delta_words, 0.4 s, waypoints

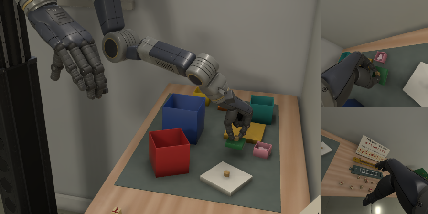R -151 267 670, 0 100 0, 82 0 -57, 96, tips 15 -12 123, 21 106 124, 4 106 125, -13 107 122, -28 104 102. L 220 561 989, -1 100 0, -94 -1 -34, 4, tips 15 -32 124, 16 -58 126, 7 -44 72, -10 -40 63, -21 -39 57. Base. Camera 625, 0 43 90, 100 0 0

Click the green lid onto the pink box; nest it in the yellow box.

R right 1 tipaway 0 L right 74 up 13 away 3 cw 4 close 4t501491498i501508497m500500496r500500496l500500497
